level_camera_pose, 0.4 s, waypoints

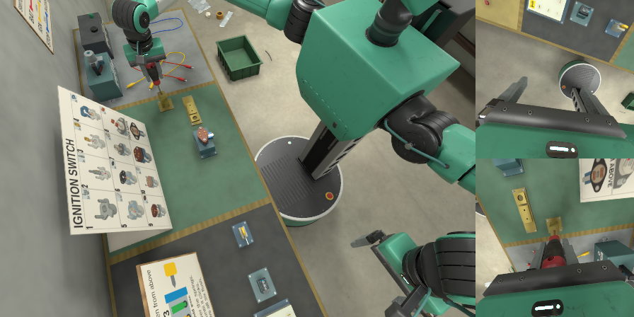R -268 604 605, 0 100 0, -93 0 -37, 32. L 296 510 2, 0 100 0, -49 0 87, 110. Base. Camera 765, 3 90 44, 100 -3 0
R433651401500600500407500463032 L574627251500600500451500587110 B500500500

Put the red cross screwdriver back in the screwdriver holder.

R433655401500600500407500463007
